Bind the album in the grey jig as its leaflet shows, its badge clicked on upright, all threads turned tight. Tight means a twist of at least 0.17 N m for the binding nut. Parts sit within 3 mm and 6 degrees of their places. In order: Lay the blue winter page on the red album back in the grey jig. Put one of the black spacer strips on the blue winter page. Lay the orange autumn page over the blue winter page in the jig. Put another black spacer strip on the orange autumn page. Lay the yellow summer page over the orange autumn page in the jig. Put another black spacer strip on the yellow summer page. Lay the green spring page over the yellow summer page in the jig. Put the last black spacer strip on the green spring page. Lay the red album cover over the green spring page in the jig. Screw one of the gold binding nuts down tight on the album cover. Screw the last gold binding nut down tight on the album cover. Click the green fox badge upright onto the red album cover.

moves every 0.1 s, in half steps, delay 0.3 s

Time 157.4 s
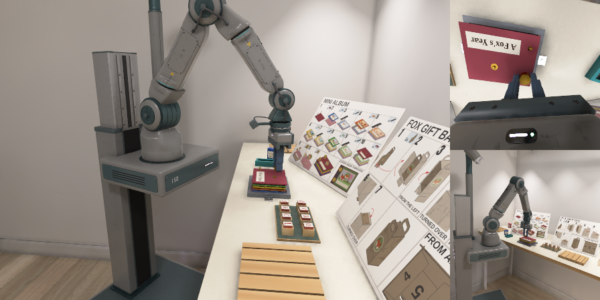C515 R545583487500600500500500600023e488458485

R501502497500610500500
R501502497498610501500
R501502497498610501500
R501502497498610501500
R501502497498610501500
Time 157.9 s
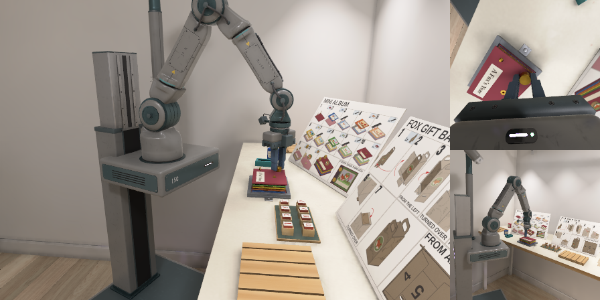C515 R545583487500600500591500542023e490457495

R501502497498610501500
R501502497498610501500
R501502497500610500500
R501502497500606500500
R499502498498582501500e506502517
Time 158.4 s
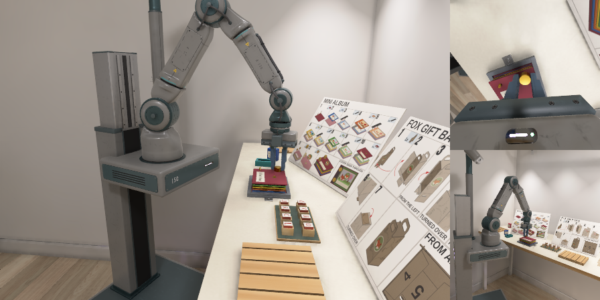C515 R545583487500600500583500444023e491457504

R500500500500492500500e499500498
hold
hold
hold
hold
